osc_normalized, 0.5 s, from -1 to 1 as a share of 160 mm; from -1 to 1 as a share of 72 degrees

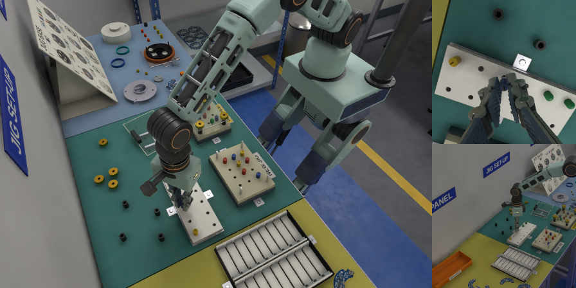R 610 152 60, 0 0 -100, 57 -82 0, 11. Base. Camera 724 527 756, -32 -56 -77, -87 49 0

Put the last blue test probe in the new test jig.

[-0.418, -0.024, 0.276, 0.000, 0.000, 0.000, 1.00, 0.000, 0.000, 0.000]
